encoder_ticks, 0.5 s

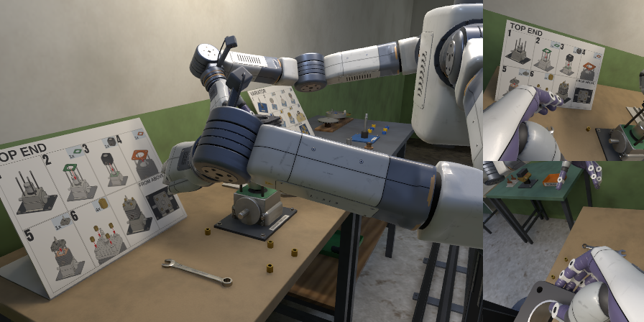R joints 78 3 -66 49 114 -101 -14, 510 54 271, -75 -10 -66, 7 97 -24, 18, tips 16 31 124, 21 63 125, 4 64 125, -13 64 121, -28 62 109. L joints -1 64 12 94 117 -65 7, 492 382 253, -7 -82 -57, -100 9 0, 96, tips 15 12 123, 21 -106 124, 4 -106 125, -13 -107 122, -28 -104 102. Torso joints 789. Base. Camera 269 975 469, 26 -92 -29, -96 -28 0
2932,2083,1297,2601,3344,901,1888,18,16,31,124,21,63,125,4,64,125,-13,64,121,-28,62,109,2038,2782,2185,3121,3380,1307,2122,96,15,12,123,21,-106,124,4,-106,125,-13,-107,122,-28,-104,102,789,0,0,2048

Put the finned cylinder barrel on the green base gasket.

2917,2081,1291,2598,3331,907,1879,3,25,63,110,20,45,119,4,55,121,-12,60,120,-27,59,109,2033,2781,2189,3123,3381,1307,2122,96,15,12,123,21,-106,124,4,-106,125,-13,-107,122,-28,-104,102,789,0,0,2048
